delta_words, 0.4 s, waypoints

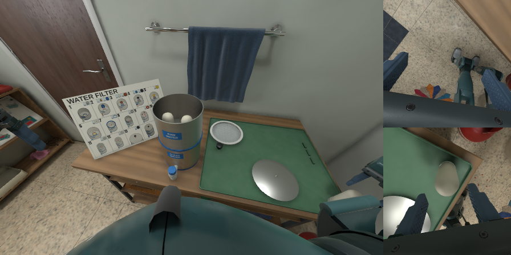R 547 432 146, 0 100 1, 46 0 -89, 60. L -439 259 181, 0 100 1, 95 0 31, 110. Base. Head -8 45. Camera 564, 0 70 71, 100 0 0

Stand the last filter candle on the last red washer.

R right 3 down 49 away 2 tipaway 0 L right 0 B500500500 E500500
